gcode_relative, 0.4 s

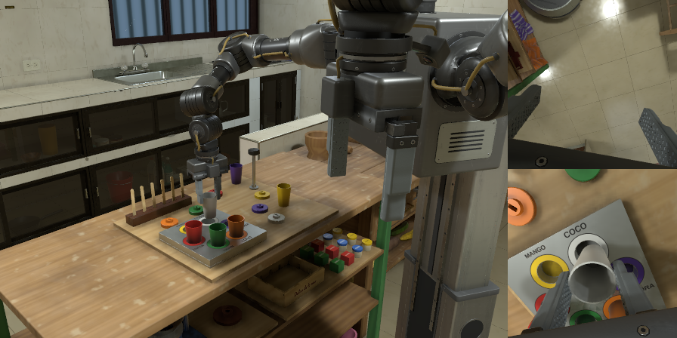R 397 -431 116, -1 0 -100, -96 -28 1, 45. L 383 424 489, 0 0 -100, 0 100 0, 110. Base. Camera 618 835 677, -26 -90 -35, -96 27 0

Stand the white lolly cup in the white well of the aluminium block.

T1 G91 G1 X1.9 Y0.6 Z-1.0 A0.0 B0.1 C-0.2 S40.8
